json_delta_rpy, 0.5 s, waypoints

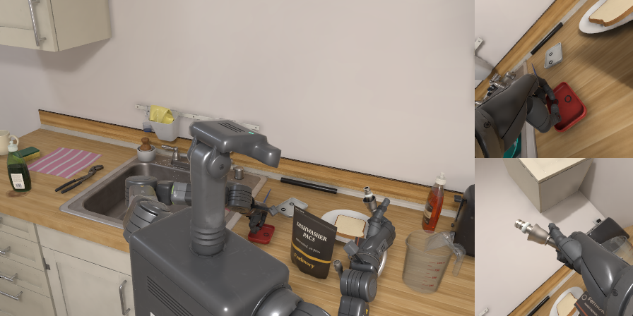R 524 -61 231, 62 78 11, 67 -59 44, 0, tips 64 96 78, 23 43 57, 5 42 52, -12 41 47, -28 39 50. L 475 282 17, 9 3 -100, -95 -30 -10, 3, tips 17 -33 106, 19 -59 109, 6 -44 66, -10 -42 58, -22 -41 53. Base. Camera -418 -475 865, 64 62 -45, 70 -71 2

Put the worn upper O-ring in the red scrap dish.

{"right": {"position": {"x": 0.2, "y": 0.1, "z": 0.1}, "rotation": {"roll": -0.1, "pitch": 0.3, "yaw": 0.0}, "thumb": {"thumb_x": 0.5, "thumb_y": -1.0, "thumb_z": 1.0}, "index": {"index_x": 0.0, "index_y": 2.2, "index_z": -1.3}, "middle": {"middle_x": -0.3, "middle_y": 3.0, "middle_z": 0.3}, "ring": {"ring_x": 0.1, "ring_y": 1.9, "ring_z": -0.8}, "little": {"little_x": -0.4, "little_y": 1.4, "little_z": -0.7}}, "left": {"position": {"x": 0.1, "y": -1.8, "z": -7.2}, "rotation": {"roll": -0.6, "pitch": 1.0, "yaw": 0.0}, "grip": 0.00, "thumb": {"thumb_x": -0.7, "thumb_y": -1.3, "thumb_z": -1.0}, "index": {"index_x": -0.3, "index_y": 4.8, "index_z": -2.4}, "middle": {"middle_x": 0.0, "middle_y": 0.0, "middle_z": 0.1}, "ring": {"ring_x": -0.1, "ring_y": 0.0, "ring_z": -0.1}, "little": {"little_x": 0.3, "little_y": 0.0, "little_z": 0.2}}, "base": {"forward": 0.1, "left": 0.0, "turn_left": 0.0}}
